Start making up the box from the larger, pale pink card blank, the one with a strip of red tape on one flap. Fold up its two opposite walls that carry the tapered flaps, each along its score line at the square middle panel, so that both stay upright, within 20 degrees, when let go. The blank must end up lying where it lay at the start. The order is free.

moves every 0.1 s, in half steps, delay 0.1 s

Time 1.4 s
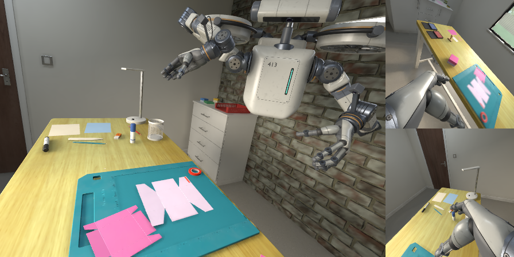C516 R486501433444574462444501583096t515488623i521606624m504606625r487607622l472604602e495444482 L595537382415548520504467594096t515512623i521394624m504394625r487393622l472396602e688526438

hold
Rt507504501i500503499m500501500
Rt537527501i501509496m500509499r500504499
Rt558557487i503525486m500522495r499513495l497504497
Rt550582467i505530479m500539482r497528485l494509493
Rt510587453i505528478m500535479r496531480l490516486
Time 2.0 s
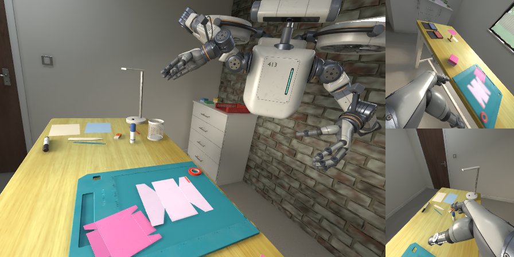C516 R486501433445574462444501583082t565525619i523621617m504623623r487616619l471605602e495444482 L595537382415548520504467594096t515512623i521394624m504394625r487393622l472396602e688526438

Rt485561464i503516485r496521484l491516485
Rm501509492r498511489l493513487
Rt488512492i500503496l497505494
Rt493505497l499503496
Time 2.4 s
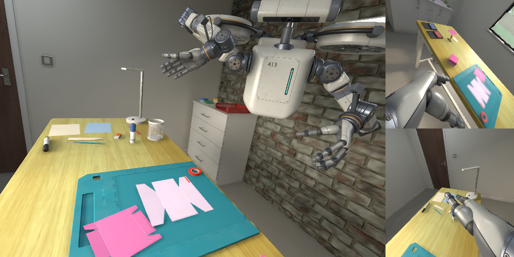C516 R486501433444574462444501583033t563598577i527642599m504652603r483642600l461621589e495444482 L595537382415548520504467594096t515512623i521394624m504394625r487393622l472396602e688526438

Rt495503499 L523500493500496500500
Ri500500499l500500499 L558500482500490500500
L582500476500484500500
Ri500501499 L587500473500484500500
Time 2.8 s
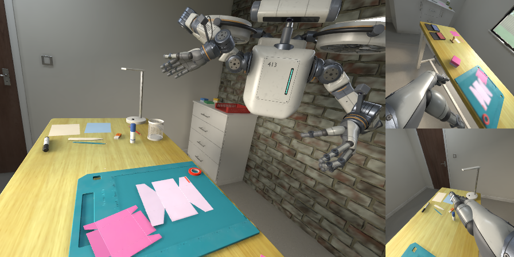C516 R486501433445574462444501583028t556604575i526640601m505653602r483645597l460623585e495444482 L601537380414548517501467594096t515512623i521394624m504394625r487393622l472396602e691523441

Ri500501499 L564500481500488500500
Ri501504495 L527500491
L505500497
hold
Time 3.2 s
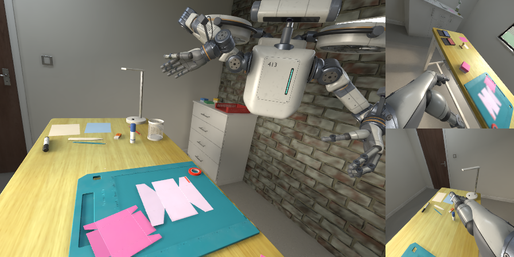C516 R486501433445574462444501583028t555604575i526640601m505653602r483645597l460622585e495444482 L614537375413548510492467594096t515512623i521394624m504394625r487393622l472396602e696517448

hold
R500502500
R502508499500500496500
R506518499498500487500
R513530500496500479500
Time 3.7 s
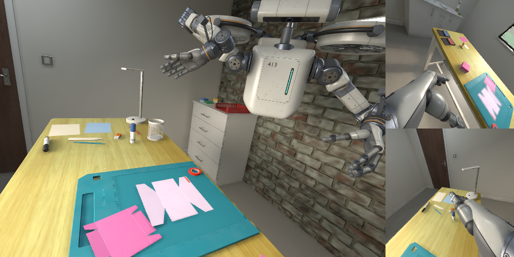C516 R486502433445575462444501583028t555604575i527641600m505653602r483645597l460622585e495444482 L614537375413548510492467594096t515512623i521394624m504394625r487393622l472396602e696517448

R521542498494502474500
R529552494492502466500e489522510
R538560492490502458500e488528515
R551566490486504451500e484540517
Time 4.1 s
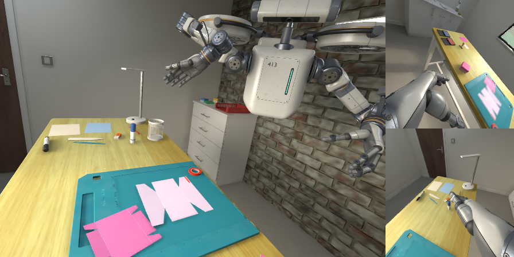C516 R492512432464583458447519583028t555604575i527641600m505653602r483645597l460622585e492450484 L614537375413548510492467594096t515512623i521394624m504394625r487393622l472396602e696517448

R563566486484506443500e482548522
R575562480481506436500e484554526
R589552473476510431500e486558525
R600542467474514426500e487568527
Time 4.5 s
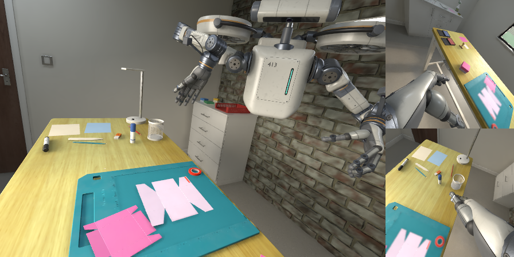C516 R509526428500585447467550580028t555604575i527641600m505653602r483645597l460622585e488461489 L614537375413548510492467594096t515512623i521394624m504394625r487393622l472396602e696518448

R604524458472516422500
R604504449468520420500
R601482442465526414500
R586460436465532413500
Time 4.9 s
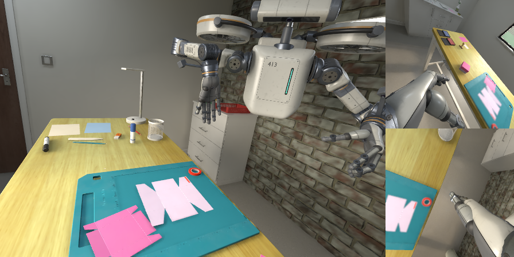C516 R530529419531564430509571570028t555604575i527641600m505653602r483645597l460622585e487473493 L614537375413548510492467594096t515512623i521394624m504394625r487393622l472396602e696517448

R567440430464538411500
R543424426464546408500
R510416427466550407500e531600525
R479416432469556408500e538592521
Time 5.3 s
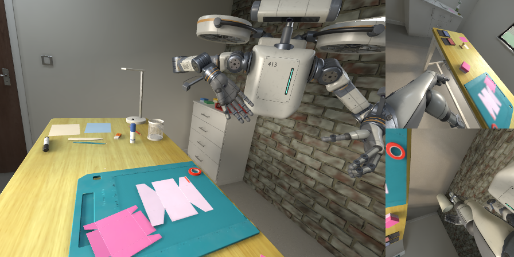C516 R545515403535518408572558539028t555604575i527641600m505653602r483645597l460622585e490493499 L614537375413548510492467594096t515512623i521394624m504394625r487393622l472396602e696517448

R447426440474560410500e546592519
R423444450481562409500e553590516
R405468463486562411500e557584511
R401494477491560417500
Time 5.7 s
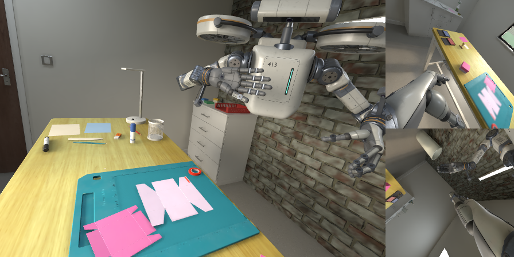C516 R533498389491489401600498491028t555604575i527641600m505653602r483645597l460622585e499512503 L614537375413548510492467594096t515512623i521394624m504394625r487393622l472396602e696517448

R402520487497560419500
R413540497501556423500
R427558506507550425500e564556494
R445570510511546429500e564550490
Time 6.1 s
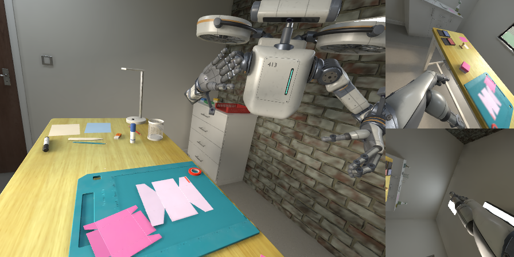C516 R511502386447507416567443453028t555604575i527641600m505653602r483645597l460622585e512527504 L614537375413548510492467594096t515512623i521394624m504394625r487393622l472396602e696518448

R464580514515542432500e561544487
R481584516517536435500e558536486
R498586519517530440500e554532486
R514584518518526444500e553528484
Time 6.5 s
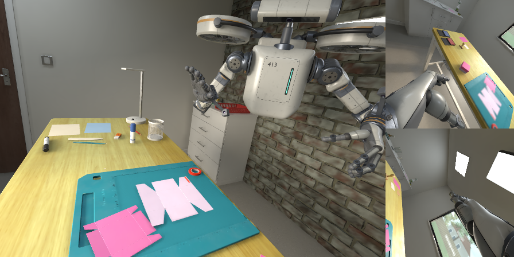C516 R501521390438547437513427433028t555604575i527641600m505653602r483645597l460622585e525536501 L614537375413548510492467594096t515512623i521394624m504394625r487393622l472396602e696517448

R527578518520522447500e550524484
R536570518520518452500e546518484
R540562518518514457500e542516485
R544556516519510461500e537514485
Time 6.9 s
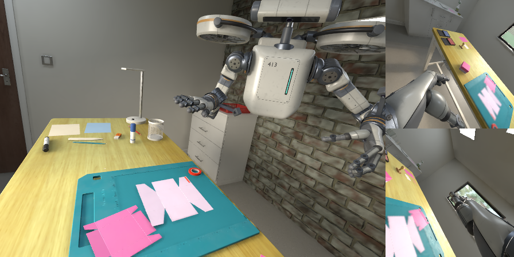C516 R507539395454577456474440424028t555604575i527641600m505653602r483645597l460622585e536542498 L614537375413548510492467594096t515512623i521394624m504394625r487393622l472396602e696517448

R543546514516508465500e533510485
R539536511514506470500e528506488
R534528510512504476500e521506489
R529520508509502482500
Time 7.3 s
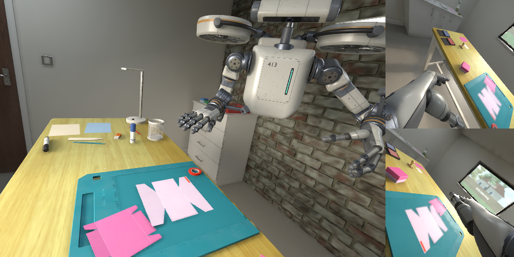C516 R517550398474591468455460420028t555604575i527641600m505653602r483645597l460622585e544544495 L614537375413548510492467594096t515512623i521394624m504394625r487393622l472396602e696517448

R521512505505500488500
R513508504504500494500
R505504502503500496500
hold
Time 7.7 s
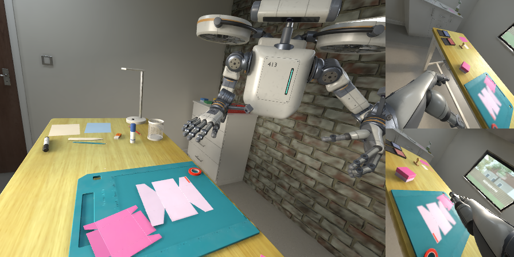C516 R523553400483595473451468419028t555604575i527641600m505653602r483645597l460622585e546545494 L614537375413548510492467594096t515512623i521394624m504394625r487393622l472396602e696518448

hold
hold
R500538500e484492522
R500574500e487490536
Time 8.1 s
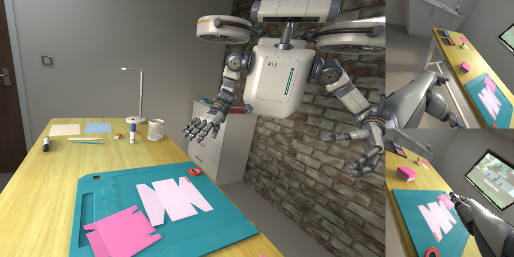C516 R523554400484595474451469419028t555604575i527641600m505653602r483645597l460622585e546545494 L614537375413548510492467594096t515512623i521394624m504394625r487393622l472396602e696518448

R499578503e502492530
R501558502e509496518
R503534501
R500510500
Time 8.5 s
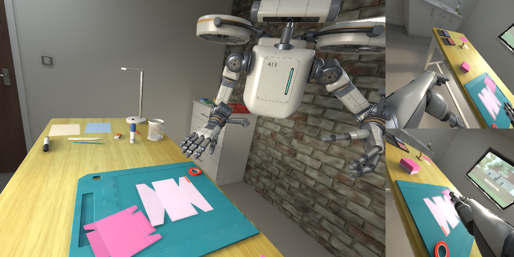C516 R523568400484595474451469419028t555604575i527641600m505653602r483645597l460622585e545543500 L614537375413548510492467594096t515512623i521394624m504394625r487393622l472396602e696518448

hold
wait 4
R499500498
hold
hold
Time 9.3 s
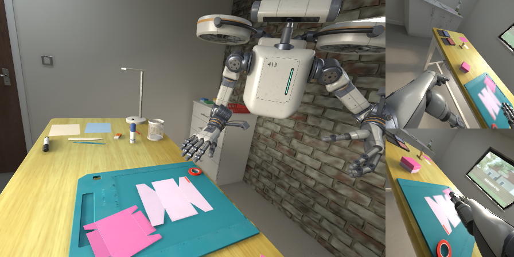C516 R523570400484595474451469419028t555604575i527641600m505653602r483645597l460622585e546543500 L614537375413548510492467594096t515512623i521394624m504394625r487393622l472396602e696518448

hold
R500504500 L500506500
R500518500e500518500 L500518500e498520501
R500534500e501536502 L500534500e498538501
R501546502e501544502 L500544500e498546501
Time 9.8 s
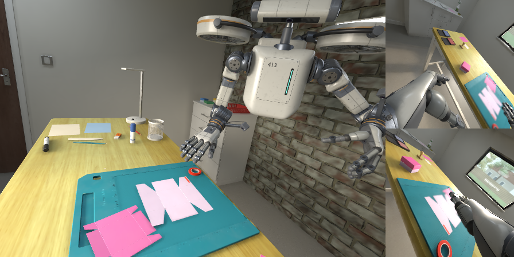C516 R523571399484595474451469419028t555604575i527641600m505653602r483645597l460622585e546544500 L614539375413548510492467594096t515512623i521394624m504394625r487393622l472396602e696519448

R500548500e501542502 L500548500e499544503
R500544500e501540502 L500544500e500542500
R500532500e499540498 L500534500e501538497
R500514500e497526499 L500514500e503522496
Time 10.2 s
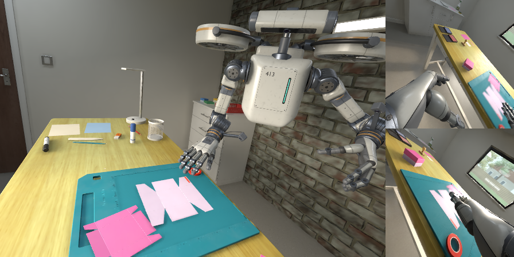C516 R523582400484595474451469419028t555604575i527641600m505653602r483645597l460622585e546554500 L614549375413548510492467594096t515512623i521394624m504394625r487393622l472396602e695529448

hold
hold
hold
L500502500
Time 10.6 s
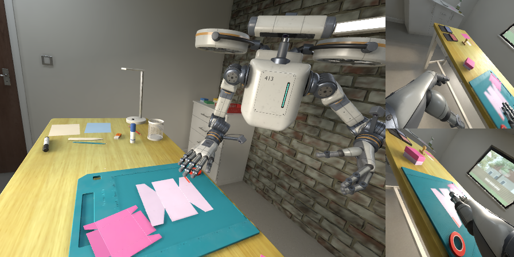C516 R523583400484595474451469419028t555604575i527641600m505653602r483645597l460622585e546557500 L614551375413548510492467594096t515512623i521394624m504394625r487393622l472396602e696532448

R498504496
R486520476500504500500e484504477
R472536454500508500500e472508454
R474542457
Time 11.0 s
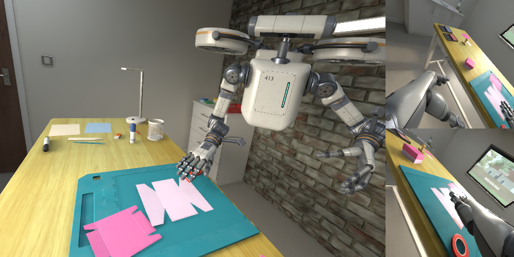C516 R521586396484595474449469420028t555604575i527641600m505653602r483645597l460622585e544557497 L614551375413548510492467594096t515512623i521394624m504394625r487393622l472396602e696532448

R486540476
R495532494
R497524499
R499514498
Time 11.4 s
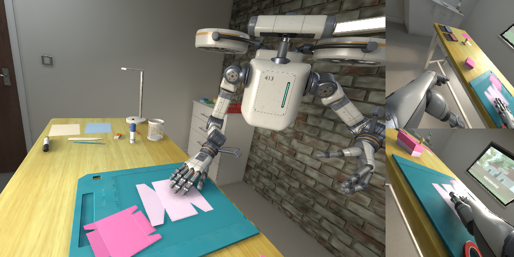C516 R518594391483595474448469420028t555604575i527641600m505653602r483645597l460622585e542558492 L614551375413548510492467594096t515512623i521394624m504394625r487393622l472396602e696532448

R500506500
hold
Ri500503496
Ri500503495
Ri500503496
hold
hold
R500502500i500502497
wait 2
R500504500
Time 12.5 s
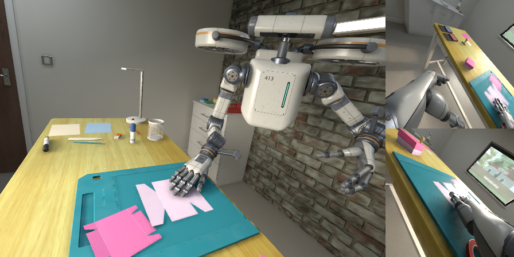C516 R518596391483595474448469420028t555604575i526641600m505653602r483645597l460622585e543558492 L614551375413548510492467594096t515512623i521394624m504394625r487393622l472396602e696532448

R500506500i500503496
hold
Ri501503496m500501499
Ri501502495m499500500
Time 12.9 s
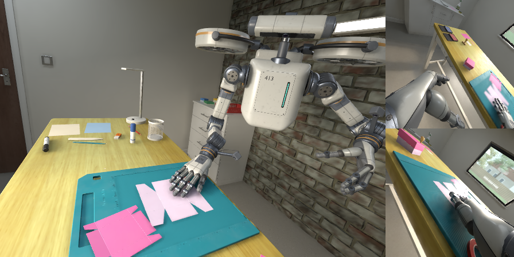C516 R518596391483595474448469420029t555604575i526642599m505654602r483645597l460622585e543558492 L614551375413548510492467594096t515512623i521394624m504394625r487393622l472396602e696532448

hold
Ri500501497m500499501
R500504500i500500501
R500506500i499498504
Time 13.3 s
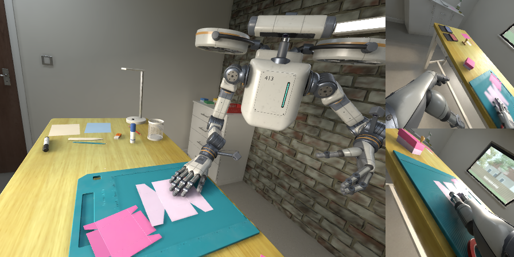C516 R518596391483595474448469420030t555604575i527644595m504654601r483645597l460622585e543558492 L614551375413548510492467594096t515512623i521394624m504394625r487393622l472396602e696532448

Ri500499502m500499501
Rr500499501
Rm500499501r500500501
Rm500498502r500499501
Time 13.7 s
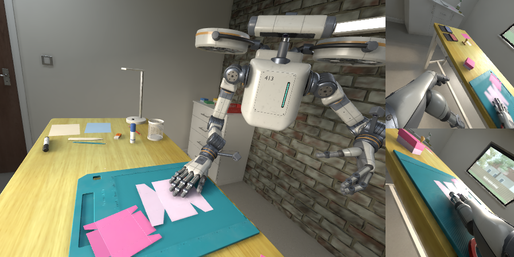C516 R518597391483595474448469421030t555604575i527644596m504655600r483645597l460622585e543558492 L614551375413548510492467594096t515512623i521394624m504394625r487393622l472396602e696532448

Ri500499501r500500501
R500506500m500497503r499500500
R500508500r499499501
Ri500499502r500496504
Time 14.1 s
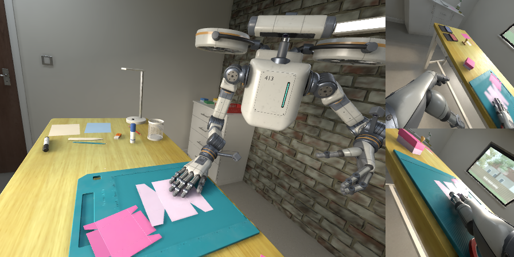C516 R518597391483595473448468421030t555604575i527644596m504655600r482645597l460622585e543558492 L614551375413548510492467594096t515512623i521394624m504394625r487393622l472396602e696532448

Rr500499500
Rm500497504r500500499
Ri499500500m500496504r500501498
R504508500i500499501m500497504r500501498
R526506494503496496500r500501498e487500496
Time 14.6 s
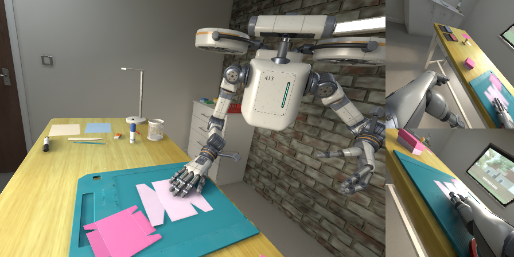C516 R518597391482595473448467421030t555604575i527644597m504654601r482644599l460622585e544559492 L614551375413548510492467594096t515512623i521394624m504394625r487393622l472396602e696532448

R549504491504490498500i500500499r500500497e485500497
R559504501504486498500i501500500m501496504e496498506
R563504513503484496500i500499501r501498500e504496521
R558504526504482498500r500499500
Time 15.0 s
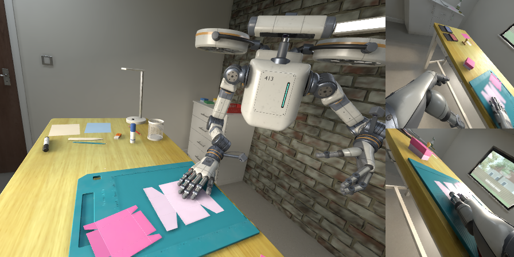C516 R526597390484595472453468418030t555604575i526644596m503654601r482644597l460622585e543558492 L614551375413548510492467594096t515512623i521394624m504394625r487393622l472396602e696532448

R556504535504482498500r500501501e513490538
R556506539502482499500m502496505r500503498
R553506538502482499500r500501501
R541504533504486498500m502495506r500499501
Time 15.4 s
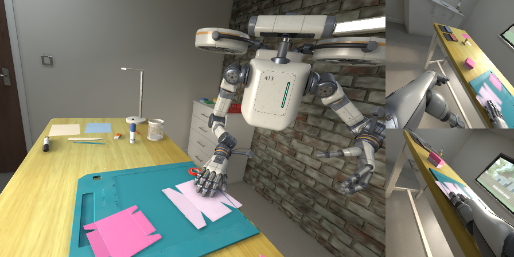C516 R538597397487595470463468413030t555604575i526644596m503654601r482646596l460622585e546556501 L614551375413548510492467594096t515512623i521394624m504394625r487393622l472396602e696532448

R531502525504490498500i501498502
R518492513504492498500
R508478507
R509446518m502496504
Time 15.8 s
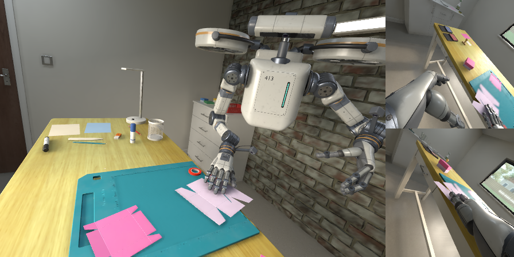C516 R545596402490595470470468410029t555604575i527643597m504653603r482645597l460622585e546554506 L614551375413548510492467594096t515512623i521394624m504394625r487393622l472396602e696532448

R515424533i500501499m500500499
R511444526m499503496
Rm499504496
R500500500
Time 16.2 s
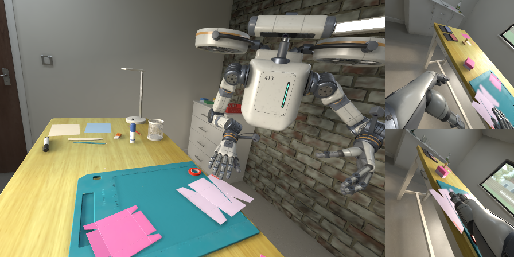C516 R547584407491595471471469410028t555604575i527643597m505650605r482645597l460622585e545552510 L614551375413548510492467594096t515512623i521394624m504394625r487393622l472396602e696532448

hold
R500500500
Rt511492504i499496505m500498502r500499502
Rt523467520i498485515m500488511r501479516l500494507
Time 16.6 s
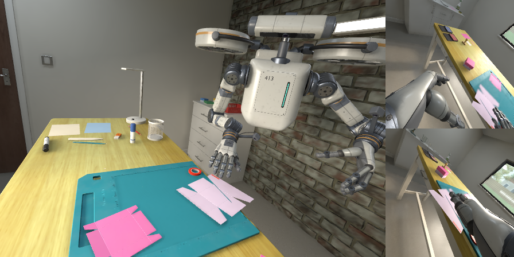C516 R547584407491595471471469409029t556604575i527643597m505653602r482645597l460622585e545552510 L614551375413548510492467594096t515512623i521394624m504394625r487393622l472396602e696532448

Rt514438538i498476520m501471519r504426519l506458520
Rt480415545i497469521m502465519r507401484l515424501
Rt441414530m501467511r507424454l517429471
Rt450445513i499486507l505460459
